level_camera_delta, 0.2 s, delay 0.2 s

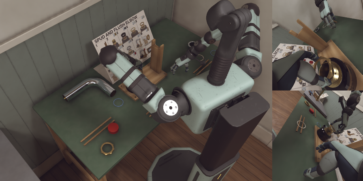R 259 1138 1040, 0 100 -1, -98 0 -18, 68, tips 13 -1 104, 20 79 106, 5 79 105, -8 34 55. L 2 1099 998, 0 100 0, -51 0 -86, 67, tips 13 0 105, 20 -79 105, 5 -80 105, -8 -35 47. Base. Camera 2013, 0 79 62, 100 0 0

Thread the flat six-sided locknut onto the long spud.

R500500500500500500500t500500500i500499500m500500500 L499504497502500506485t500487500i500505501m499507500r500500500 B500500500
